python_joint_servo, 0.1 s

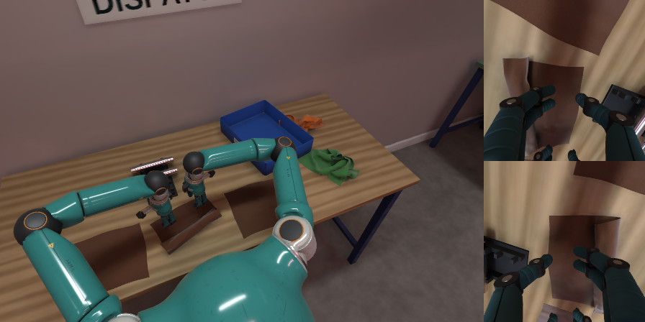R joints 103 59 -65 116 86 -91 -109, 474 -108 70, 17 3 -98, -97 -16 -18, 31, tips 0 -27 146, 12 21 146, -12 21 146. L joints 127 46 -90 110 -84 78 99, 456 23 73, 17 3 -99, 97 16 17, 30, tips 0 26 145, 12 -21 146, -12 -21 147. Torso joints 412. Base. Camera -181 104 977, 58 -37 -72, -53 -85 1
right.servo_j([1.806, 1.037, -1.135, 2.027, 1.501, -1.587, -1.909])
right.gripper.move(0.031)
right.move_thumb(0.000, -0.027, 0.146)
right.move_index(0.012, 0.021, 0.146)
right.move_middle(-0.012, 0.021, 0.146)
left.servo_j([2.220, 0.810, -1.567, 1.918, -1.470, 1.365, 1.731])
left.gripper.move(0.030)
left.move_thumb(0.000, 0.026, 0.145)
left.move_index(0.012, -0.021, 0.146)
left.move_middle(-0.012, -0.021, 0.147)
torso.move(0.412)
base.move(0.000, 0.000, 0.000)

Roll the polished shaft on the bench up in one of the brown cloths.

right.servo_j([1.806, 1.020, -1.144, 1.974, 1.520, -1.600, -1.947])
right.gripper.move(0.017)
right.move_thumb(0.000, -0.016, 0.142)
right.move_index(0.012, 0.010, 0.143)
right.move_middle(-0.012, 0.010, 0.143)
left.servo_j([2.200, 0.809, -1.564, 1.872, -1.445, 1.365, 1.679])
left.gripper.move(0.024)
left.move_thumb(0.000, 0.024, 0.145)
left.move_index(0.012, -0.019, 0.146)
left.move_middle(-0.012, -0.019, 0.147)
